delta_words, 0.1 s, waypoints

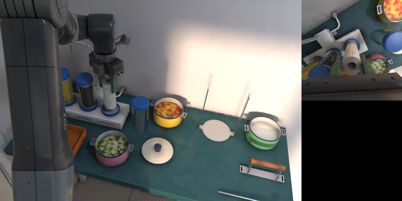R -122 641 711, 0 100 0, 80 0 -61, 42. Camera 1602, 3 70 71, 100 -4 0

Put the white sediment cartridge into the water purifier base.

R down 4 close 10
